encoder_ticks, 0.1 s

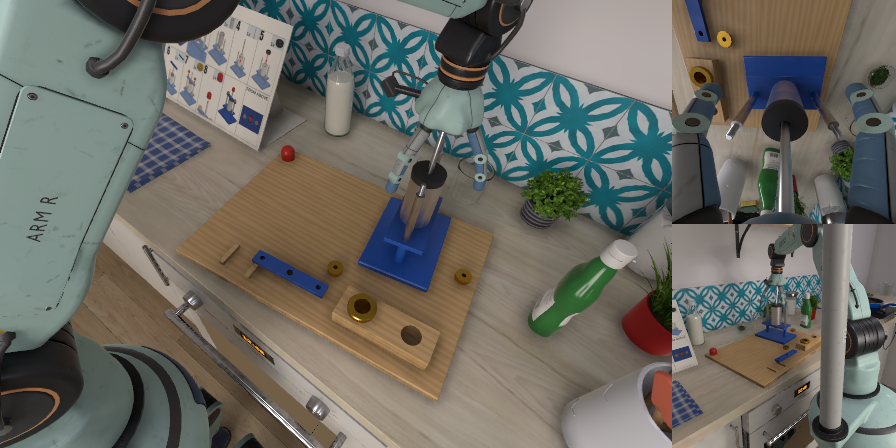R joints 18 26 76 2 71 -1, 528 -171 219, 0 0 -100, 95 -30 0, 142, tips 0 -81 147, 71 41 147, -70 41 147. Torso joints 300. Base. Camera 72 -299 590, 54 36 -77, 60 -80 5
2256,2349,2918,2070,2861,2031,142,0,-81,147,71,41,147,-70,41,147,300,0,0,2048

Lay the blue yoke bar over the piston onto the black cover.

2256,2346,2911,2070,2871,2031,131,0,-69,147,61,35,147,-60,35,147,300,0,0,2048
